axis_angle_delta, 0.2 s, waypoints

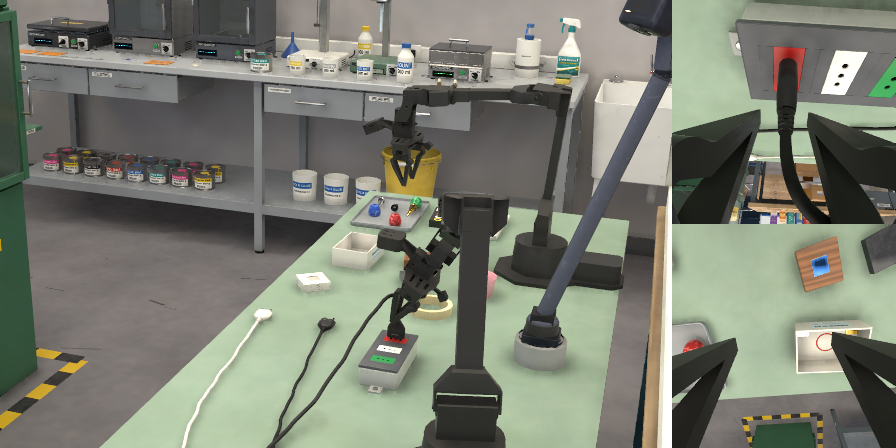R 396 -470 200, 1 -2 -100, 5 100 -2, 66. L 267 99 96, 51 -1 -86, 1 100 -1, 33. Camera -146 1775 860, 29 -90 -32, -95 -31 2

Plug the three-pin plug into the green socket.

right position: 0.0 0.0 0.0; rotation: -0.99 0.04 0.11 0.1
left position: 0.0 0.2 -1.5; rotation: 0.76 0.19 0.63 0.3
